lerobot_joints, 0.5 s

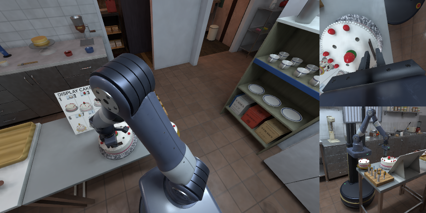R joints -38 36 102 0 42 -52, 371 245 130, 0 0 -100, -100 0 0, 20. Torso joints 537. Base. Camera 13 126 779, 60 -24 -76, -37 -93 0
{"j1.pos": -38.1, "j2.pos": 36.3, "j3.pos": 101.7, "j4.pos": 0.1, "j5.pos": 41.6, "j6.pos": -51.9, "grip.pos": 18, "t1.pos": 537.4, "forward.pos": 0.0, "left.pos": 0.0, "turn_left.pos": 0.0}

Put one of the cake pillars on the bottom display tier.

{"j1.pos": -27.4, "j2.pos": 30.2, "j3.pos": 102.5, "j4.pos": 0.1, "j5.pos": 46.8, "j6.pos": -43.7, "grip.pos": 40, "t1.pos": 537.3, "forward.pos": 0.0, "left.pos": 0.0, "turn_left.pos": 0.0}
